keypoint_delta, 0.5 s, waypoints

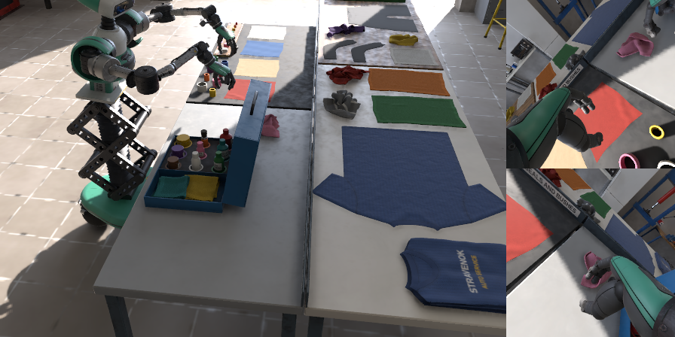R -140 1031 2117, 2 100 0, 100 -2 -6, 37, tips 15 21 124, 24 74 125, 6 73 125, -10 40 66, -22 39 60. L -139 983 2417, -1 100 0, -91 -1 41, 45, tips 15 -16 124, 23 -77 125, 6 -77 125, -10 -41 66, -21 -39 59. Base. Camera 2002, 0 58 81, 100 0 0

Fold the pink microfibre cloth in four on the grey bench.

R586618449516502523499496454t500498500i500501500m500500500r500500500l501500500 L500500500504500498496500502t500499499i500500500m500501500r500500500l500500500 B500500500
